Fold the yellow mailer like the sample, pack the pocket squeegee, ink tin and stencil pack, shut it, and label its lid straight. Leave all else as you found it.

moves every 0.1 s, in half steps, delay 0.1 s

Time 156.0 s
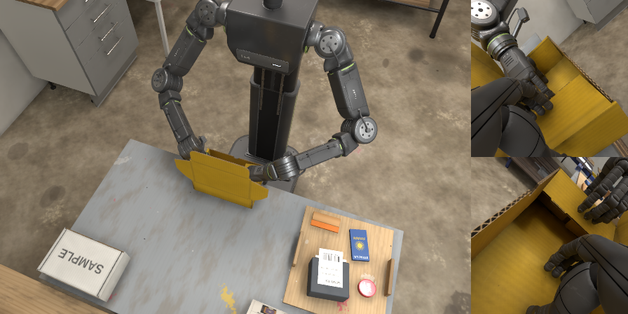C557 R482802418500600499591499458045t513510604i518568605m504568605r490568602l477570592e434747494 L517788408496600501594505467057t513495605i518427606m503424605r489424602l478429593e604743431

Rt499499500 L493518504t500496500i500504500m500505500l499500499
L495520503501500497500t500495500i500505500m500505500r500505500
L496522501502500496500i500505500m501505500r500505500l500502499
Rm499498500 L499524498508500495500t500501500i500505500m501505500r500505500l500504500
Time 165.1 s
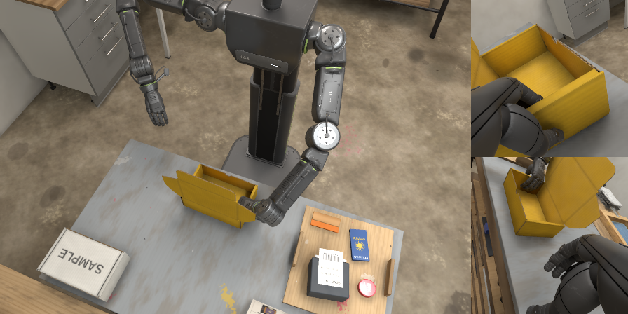C557 R431762464504600502532501405045t513511605i518568605m503568605r490568602l477570592e409681548 L511798386512596525590500457003t514468603i518452605m505452604r490451601l477452591e570730416

hold
hold
hold
L503500501
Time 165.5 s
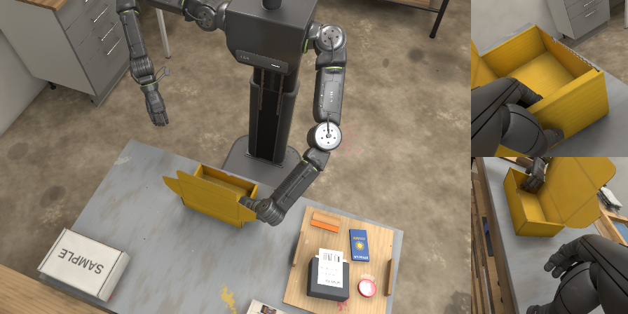C557 R431762464504600502532501405045t513511605i518568605m503568605r490568602l477570592e408681548 L512798387512596525590500457003t514468603i518452605m505452604r490452601l477452591e571730415

hold
R501500504t500498500i500502500m500502500r500502500l500502500 Lt505467480i499520490m500509495l500501500
R477496520499512503500t500493500i500508500m500507500r500508500l500504500e508474509 Lt502485494i499509497m500504498r500502499
R445490543498526504500t500487500i500513500m500513500r500513500l500508499e521434522 Lt500501500i500499500m500499500r500499500l500499500
R420486560497538507500t500484499i500513500m500516500r500517500l500511497
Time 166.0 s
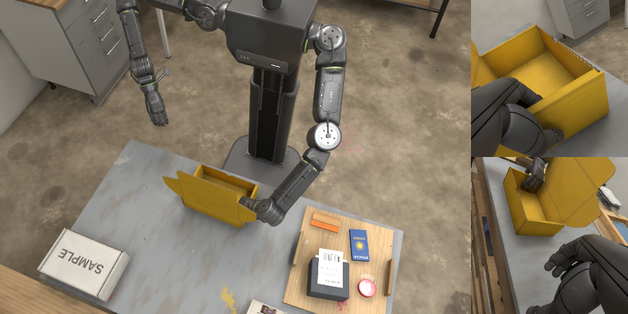C557 R430762465504600502531501405049t513509605i518570605m503570605r490570602l477572592e409680548 L512798386512596525590500457004t515468603i517452605m505452604r490452601l477452592e571730416

R411484568497542507500t500485498i500512499m500515500r500515500l500511495 Lt500501500i501498500m500498500r500498500l500498500
R431486555497532507500i500508499l499508496 Lt500501500i500498500m500498500r500497500l500497500
Rt500495499i500506499l499506497 Lt500504500i500496500m500495500r500495500l500495500
R486496512 L503486501t499512500i500489500m500490501r500490501l499489500
